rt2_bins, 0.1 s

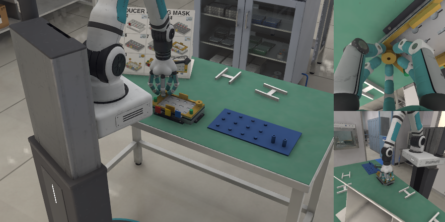R 410 153 55, 0 0 -100, -97 -23 0, 32, tips 0 -24 146, 23 -8 146, 14 20 147, -14 19 147, -23 -7 146. Base. Camera -474 -977 919, 52 65 -56, 78 -63 -1

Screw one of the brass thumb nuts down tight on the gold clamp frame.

0 128 128 128 129 128 127 205 128 128 128 127 128 128 128 127 128 129 127 128 128 128 128 128 128 128
